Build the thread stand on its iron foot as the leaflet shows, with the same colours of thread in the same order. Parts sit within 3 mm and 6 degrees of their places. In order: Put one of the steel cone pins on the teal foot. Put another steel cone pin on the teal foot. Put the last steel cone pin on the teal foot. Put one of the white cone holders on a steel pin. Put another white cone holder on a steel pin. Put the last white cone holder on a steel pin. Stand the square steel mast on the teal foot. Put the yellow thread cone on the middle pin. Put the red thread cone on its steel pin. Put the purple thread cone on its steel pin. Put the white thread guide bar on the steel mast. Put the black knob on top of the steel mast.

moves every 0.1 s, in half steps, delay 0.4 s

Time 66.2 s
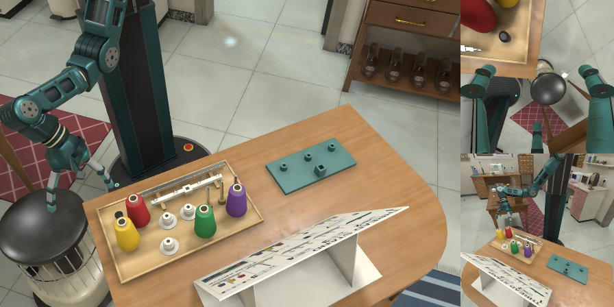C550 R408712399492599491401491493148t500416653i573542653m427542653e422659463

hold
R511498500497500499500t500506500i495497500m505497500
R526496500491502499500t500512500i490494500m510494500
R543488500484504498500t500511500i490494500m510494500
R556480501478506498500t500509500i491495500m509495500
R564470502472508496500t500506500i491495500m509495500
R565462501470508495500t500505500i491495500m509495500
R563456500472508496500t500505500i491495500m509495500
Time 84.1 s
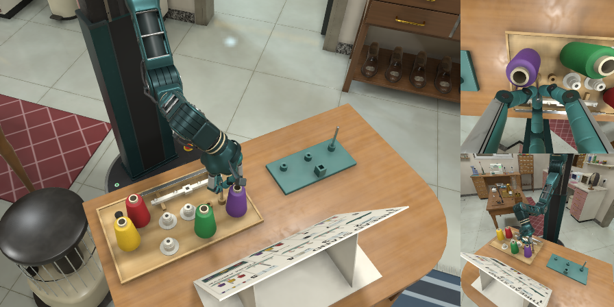C550 R501714401500600500400500501003t500491652i510506652m492505652e463681458

R500400500502522484500
R503404501504524483500
R514418503503520486500
R529438508502516488500
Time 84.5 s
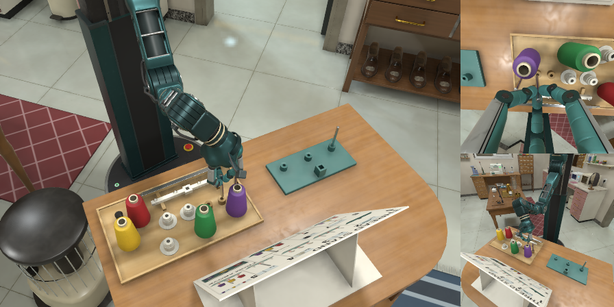C550 R502705401502600500400502503003t500491652i510506652m492505652e463679456

R553460517503514490500
R570476523503512490500
R585494532501510493500
R593506542500506494500
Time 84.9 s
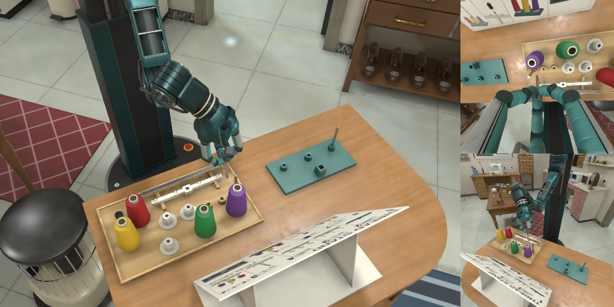C550 R502686401513599500403513519003t500491652i510506652m492505652e463674451

R595516547499500498500
R593522548499496503500
R590526552499490507500
R589528554498484512500
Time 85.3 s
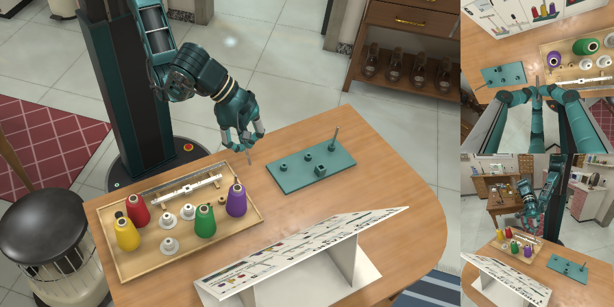C550 R518678406521598500406520529003t500491652i510506652m492505652e470673453

R586530558497480514500
R584534558498476516500
R578542559499474518500
R571548557498476516500
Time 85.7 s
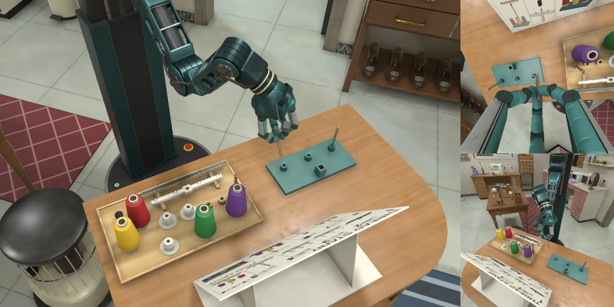C550 R538683417519598500405518526003t500491652i510506652m492505652e481674460

R555554549498484512500
R539558536498492505500
R521552519
R507540508
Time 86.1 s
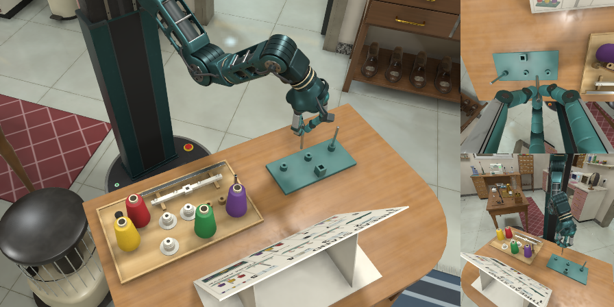C550 R556691429506600501401506509003t500491652i510506652m492505652e494670467

R501522502
hold
hold
hold
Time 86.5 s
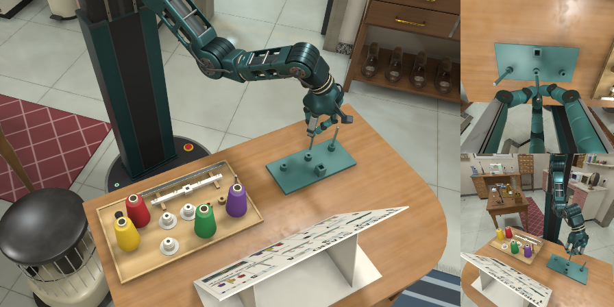C550 R565703438500600500400500501003t500491652i510506652m492505652e498670473

R501506502499500503500
R503514503498500505500i492495495m508496496
R503518501
R502518499498500501500
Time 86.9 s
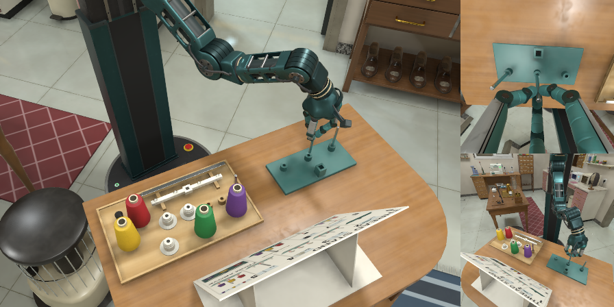C550 R566706438500600500400500501003t500491652i510506652m492505652e497671474

R500512500
hold
hold
hold
